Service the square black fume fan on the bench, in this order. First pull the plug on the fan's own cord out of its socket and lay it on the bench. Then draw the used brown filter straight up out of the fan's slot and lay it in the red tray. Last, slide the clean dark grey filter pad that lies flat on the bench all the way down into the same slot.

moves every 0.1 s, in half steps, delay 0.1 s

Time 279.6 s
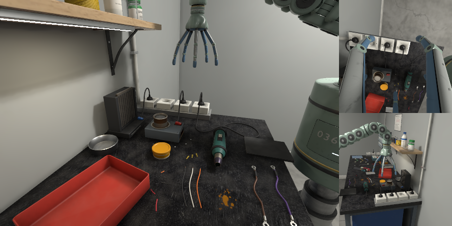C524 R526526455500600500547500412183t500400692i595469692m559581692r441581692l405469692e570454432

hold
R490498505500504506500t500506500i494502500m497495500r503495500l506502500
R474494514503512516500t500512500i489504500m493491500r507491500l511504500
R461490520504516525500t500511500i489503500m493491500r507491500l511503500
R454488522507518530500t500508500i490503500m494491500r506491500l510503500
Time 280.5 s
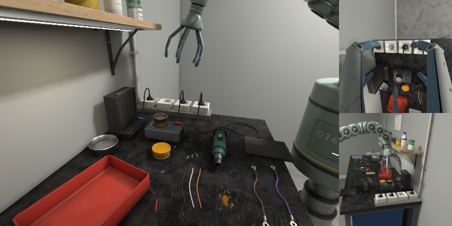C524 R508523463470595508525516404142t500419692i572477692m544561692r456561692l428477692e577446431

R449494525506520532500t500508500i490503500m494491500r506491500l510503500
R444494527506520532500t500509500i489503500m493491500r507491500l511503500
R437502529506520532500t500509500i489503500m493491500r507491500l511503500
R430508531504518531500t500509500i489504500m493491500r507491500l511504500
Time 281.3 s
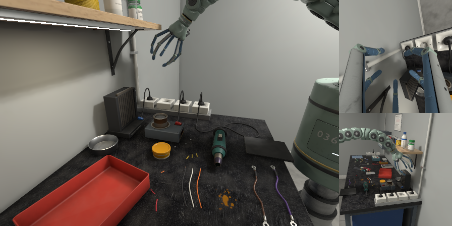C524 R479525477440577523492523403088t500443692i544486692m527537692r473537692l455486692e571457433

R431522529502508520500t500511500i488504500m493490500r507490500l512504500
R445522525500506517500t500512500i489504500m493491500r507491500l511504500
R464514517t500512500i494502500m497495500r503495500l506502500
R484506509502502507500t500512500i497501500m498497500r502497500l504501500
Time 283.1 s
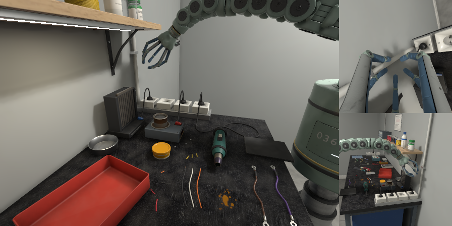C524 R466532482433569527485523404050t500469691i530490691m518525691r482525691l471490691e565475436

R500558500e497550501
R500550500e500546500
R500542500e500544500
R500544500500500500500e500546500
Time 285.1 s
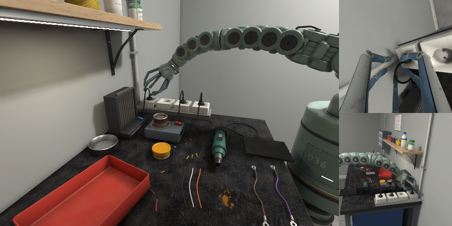C524 R466569483433569526485522404050t500469691i530490691m518525691r482525691l471490691e563503437

R494530506t500502500i498501500m499498500r501498500l502501500
R497518503t500505500i496501500m497497500r503496500l504501500
R500508500i496501500l504501500
R503504499t500505500i496501500m500501500r503496500l504501500
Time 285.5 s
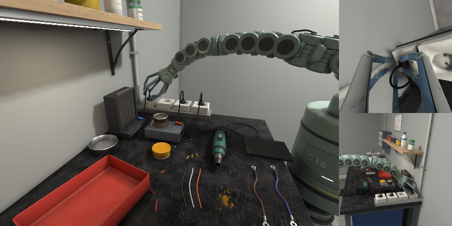C524 R465573483433569526485522404044t500473691i528491691m517523692r483524691l474491691e562506438

R504506499t500505500i501500500r503496500l504501500
R504506499i501500500r503496500l504501500
R504506499t500504500r503495500l504501500
R504506501t500504500r504495500l504501500
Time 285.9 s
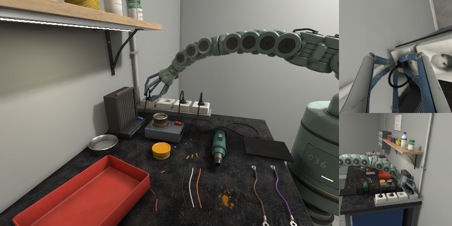C524 R466574483433569526485522404040t500479691i528491692m518524691r484521692l478493691e563506437

R504504501t500504500l504501500
R502502501t500504500r504494499l504501500
R502502501t500504500r504494499l504501500
R502502501t500504500r504494499l504501500
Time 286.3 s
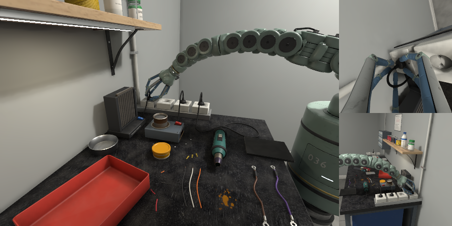C524 R467575483433569526485522404033t500484691i528491692m518524691r487518692l483495691e563505437

Rt500504500r504495499l504501500
Rt500504500r504495499l504501500
Rt500504500l504501500
Rt500504500r504495500l504501500
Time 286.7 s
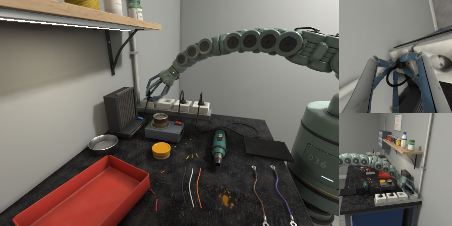C524 R467575483433569526485522404028t500489691i528491692m518524691r489515692l488496691e563505437

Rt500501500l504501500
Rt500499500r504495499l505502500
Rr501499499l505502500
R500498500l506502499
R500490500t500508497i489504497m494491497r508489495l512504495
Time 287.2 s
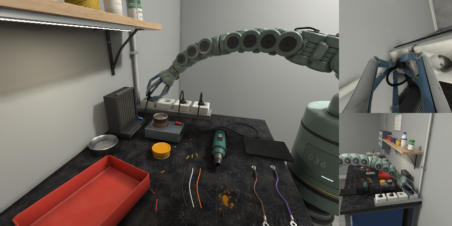C524 R467575483433569527485522404028t500489692i528491692m518524691r489515692l490497693e563505437

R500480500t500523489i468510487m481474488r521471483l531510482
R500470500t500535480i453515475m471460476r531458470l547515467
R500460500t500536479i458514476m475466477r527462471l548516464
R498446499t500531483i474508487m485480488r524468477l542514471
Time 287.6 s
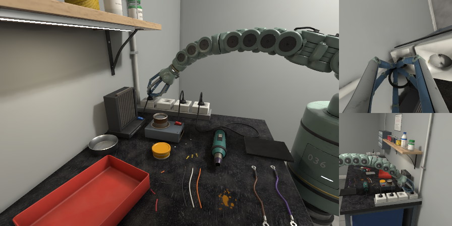C524 R467573483434570526485522404001t500494690i507498683m504505683r496506688l495498691e563503437

R503452499t500528486i481506493m489485493r521471481l538512475
Rt500524488i486505496m492489496r519474484l534511478
Rt500519491i492503499m496495500r515480489l528509484
Rt500504498i506498506m504506506r503496499l511504495
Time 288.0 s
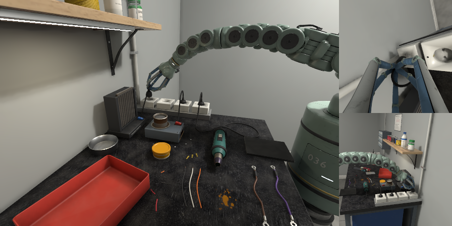C524 R467565483433569527485523404000t500494690i506498682m503505682r496506689l495498692e564500437

hold
Rt500506498m504505505l512504494
Ri503499503m502503503
R501500498
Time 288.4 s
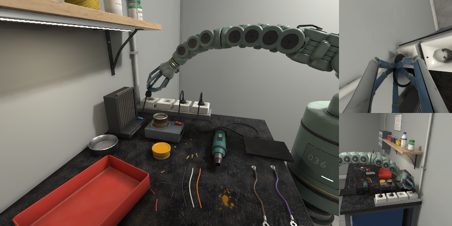C524 R467565483433569527485523404006t500493691i507498685m507510688r496506689l495498693e564500437

R498488489m499499500r504495498l513504494
R496476475
R505476455498500495500t500508497
R519486441497502490500i502499503m499499500
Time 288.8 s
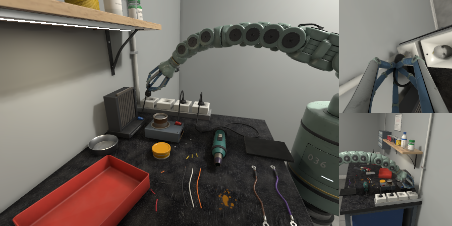C524 R466563479433570526485522404005t500492691i508498685m507509688r496506690l495498693e564495433

R528494433495504490500
R529502428494504487500l513504493
R529502430494502487500
R525510428495502485500
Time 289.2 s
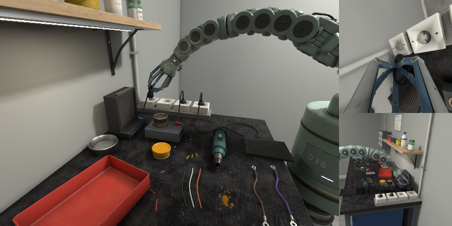C524 R472562465439575526484520403005t500493691i507498685m507509688r496506690l495498693e566485422

R522524438495502485500
R519542445493500485500
R515554450493500485500
R511558455493500485500
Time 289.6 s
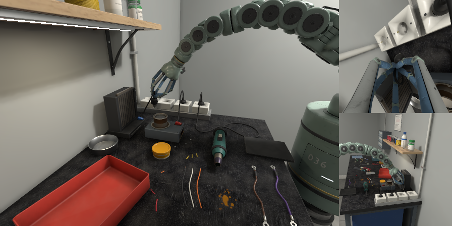C524 R477569452447582523485518403005t500493691i507498685m507509688r496506690l495498693e564485415

R507554467494498487500
R507546481497498490500
R507534486499500496500
R508528488
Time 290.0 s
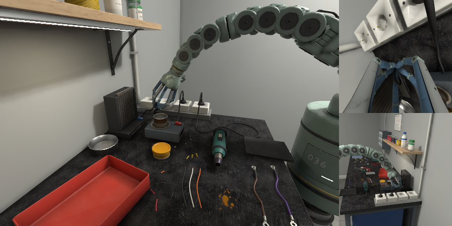C524 R480580445454586520487516402005t500493691i507498685m507509688r496506690l495498693e561490413

R510522489t500503498i505498504m501501501r501498499l508503495
R513522488t500492499i511496505m505507502r495507500l494498497
R513526488t500483500i517495506m508511502r490514501l483494498
R511528487t500483501i520494508m507510502r490514502l482494499
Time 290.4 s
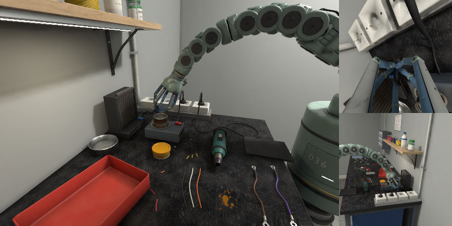C524 R482583443453586520487516402014t500488691i505498683m509513690r493509690l491497691e562489411

R508526488i526492510l485495500
R508528490t500497500i531490512l494498500
R504516495i513496504
Ri498501500
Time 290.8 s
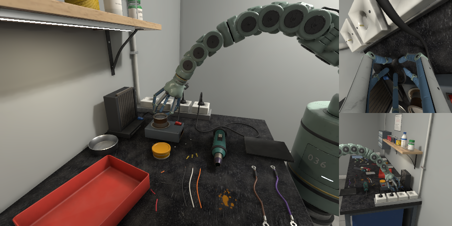C524 R484587440454586520487516402039t500474692i531490693m515521691r485521692l474492691e562490410

Ri494502498
hold
Ri498501499
hold
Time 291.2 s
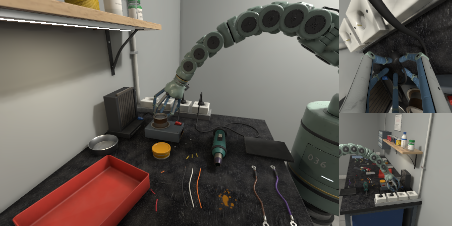C524 R484587440454586520487516402039t500474691i526492691m515521691r485521692l474492691e562490410

hold
hold
hold
R500502500
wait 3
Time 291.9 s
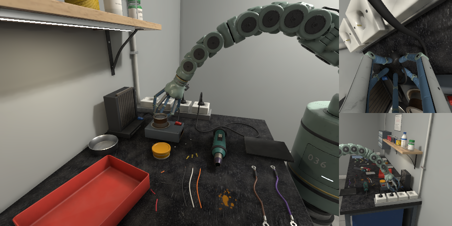C524 R484587440454587520487516402039t500474691i525492691m515521691r485521692l474492691e562490410

R512482496501500503500t500495500i504499500m503504500r497504500l496499500
R525460490502500507500t500497500i502499500m502503500r498503500l498499500
R532436486503500510500t500492500i507498500m505507500r495507499l493498500
R531424483504500512500t500498500i503499500m502502500r497504500l498499500
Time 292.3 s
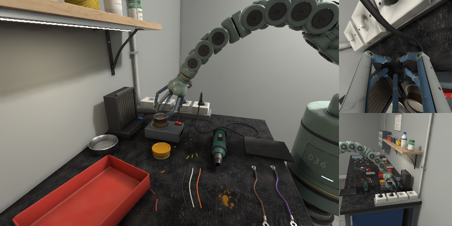C524 R488579438450584521486517402049t500469691i529491691m518525691r482524691l471491691e567482407

R519416475507496517500t500493500i507498500m505506500r494508500l493498500
R499410466509490522500t500490500i510497500m507510500r490513500l490497500
R478418460510486527500t500485500i514495500m512516499r488517499l486495500
R459432460511486529500t500484500i516495500m510514500r490513500l484495500
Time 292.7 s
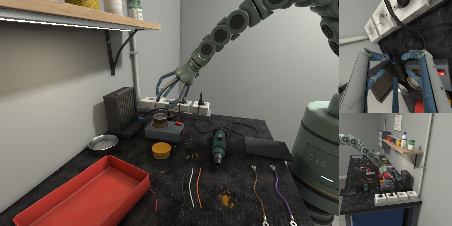C524 R488561432436573522489520403078t500457691i540487691m527536691r472538691l460487691e577471401

R444442459512486534500t500483500i517495500m509512500r492511500l483495500
R437456461511488536500t500483500i517495500m508511500r492510501l483495500
R430482463511496536500t500483500i517495500m509513500r491512500l483495500
R425504465511502536500t500484500i517495500m510514500r490513500l484495500e454562454
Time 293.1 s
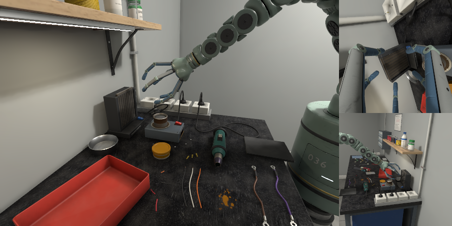C524 R474550424419554523491526404119t500434692i562480692m538553692r462553692l438480691e575474395

R430512471508504530500t500487500i514496500m508512500r492511500l486496500e452566460
R447514482507504523500t500492500r495507500
R470510488505502517500
hold
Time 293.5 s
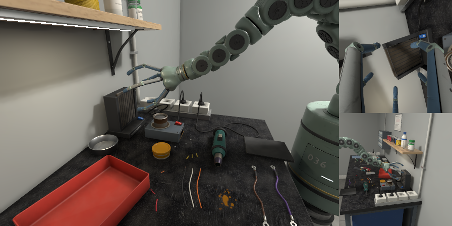C524 R461552419412538527484529406146t500421692i575476692m546564692r454564692l425476691e567485388

hold
R498504499
hold
R500502500
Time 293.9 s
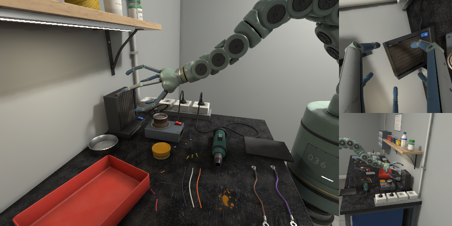C524 R461552419411537527483529406146t500421692i575476692m546564692r454564692l425476691e567486388

R490502503
R470506508
R456510512
R456510510
